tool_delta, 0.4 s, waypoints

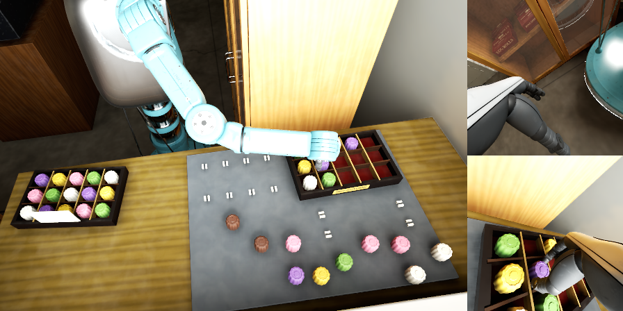R 224 768 519, 1 100 -2, 60 1 80, 19, tips 15 22 124, 15 69 126, 6 44 67. L -454 1149 1262, -32 94 -11, -89 -34 -30, 96, tips 15 12 123, 21 -106 124, 4 -106 125. Base. Camera 1642, -5 81 58, 100 6 0

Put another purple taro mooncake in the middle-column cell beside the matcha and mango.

R500500500500500500499t500499500m500500501 L500500500501500500500 B500500500
